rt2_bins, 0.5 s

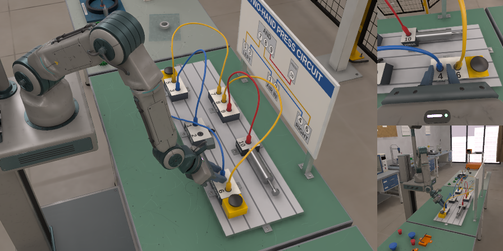R 494 -322 868, 70 1 -72, 0 -100 -1, 32. Camera 132 -1070 1928, 23 66 -72, 94 -33 0

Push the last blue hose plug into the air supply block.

0 101 141 146 128 158 126 182
